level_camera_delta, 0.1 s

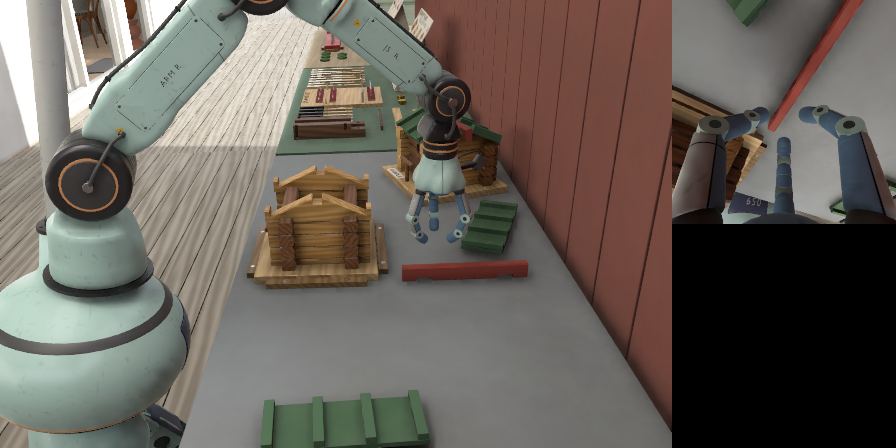R 160 507 1002, -1 100 2, -1 2 -100, 40, tips 0 -28 146, 24 14 147, -24 14 147. Base. Camera 604, -2 43 90, 100 5 0

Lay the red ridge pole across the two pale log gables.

R536524493499499498499t500500500i500500500m500500500 B500500500
